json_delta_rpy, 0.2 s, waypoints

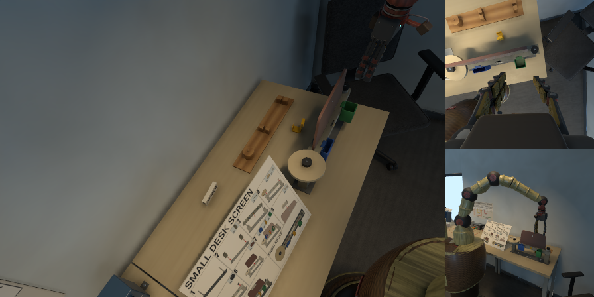R 396 -550 317, 9 0 -100, -16 -99 -2, 66. Base. Camera 327 231 929, 43 -42 -80, -83 -53 -18

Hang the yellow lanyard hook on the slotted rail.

{"arm": {"position": {"x": 31.9, "y": 12.0, "z": 27.3}, "rotation": {"roll": 1.7, "pitch": 1.9, "yaw": -24.0}}, "base": {"forward": -0.1, "left": 0.2, "turn_left": 0.0}}
